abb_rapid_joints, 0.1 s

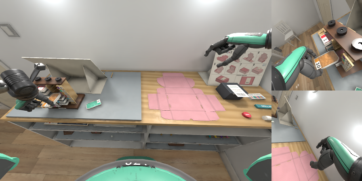R joints 24 102 -16 107 136 -43 -41, 473 -345 341, 28 22 -94, 72 60 35, 35, tips 15 12 124, 15 81 125, 7 44 74, -10 40 66, -21 39 60. L joints 42 97 -53 128 54 -89 130, 358 456 154, 16 -7 -98, -1 -100 7, 27, tips 15 -18 124, 15 -75 125, 6 -45 63, -10 -42 56, -22 -42 51. Torso joints 336. Base. Head 0 45. Camera 100 0 542, 68 0 -74, 0 -100 0
T_ROB_R: MoveAbsJ [24.3,102.2,-16.5,107.1,135.8,-42.5,-41.3], vmax, fine, tool0;
T_ROB_R: g_MoveTo 35.1;
T_ROB_R: Set_thumb [15.4,12.3,124.2];
T_ROB_R: Set_index [15.0,81.2,125.2];
T_ROB_R: Set_middle [6.6,43.7,74.3];
T_ROB_R: Set_ring [-9.9,40.3,65.7];
T_ROB_R: Set_little [-21.1,39.3,59.5];
T_ROB_L: MoveAbsJ [41.9,97.2,-52.7,127.8,54.3,-89.1,130.4], vmax, fine, tool0;
T_ROB_L: g_MoveTo 27.2;
T_ROB_L: Set_thumb [15.3,-17.6,124.2];
T_ROB_L: Set_index [15.3,-74.8,125.2];
T_ROB_L: Set_middle [6.5,-44.7,62.8];
T_ROB_L: Set_ring [-10.3,-42.3,55.9];
T_ROB_L: Set_little [-21.9,-41.6,50.7];
Set_torso [336.1];
Set_base [0.0,0.0,0.0];
Set_head [0.0,45.0];

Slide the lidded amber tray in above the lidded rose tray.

T_ROB_R: MoveAbsJ [24.3,102.2,-16.5,107.1,135.8,-42.5,-41.4], vmax, fine, tool0;
T_ROB_R: g_MoveTo 35.3;
T_ROB_R: Set_thumb [15.3,12.4,124.2];
T_ROB_R: Set_index [15.0,81.5,125.3];
T_ROB_R: Set_middle [6.6,43.7,73.6];
T_ROB_R: Set_ring [-10.0,40.3,65.5];
T_ROB_R: Set_little [-21.1,39.0,59.6];
T_ROB_L: MoveAbsJ [42.1,94.3,-51.8,125.7,53.6,-90.8,129.3], vmax, fine, tool0;
T_ROB_L: g_MoveTo 11.9;
T_ROB_L: Set_thumb [17.2,-38.4,120.1];
T_ROB_L: Set_index [17.6,-54.2,120.3];
T_ROB_L: Set_ring [-10.6,-42.5,55.7];
T_ROB_L: Set_little [-21.4,-41.6,50.5];
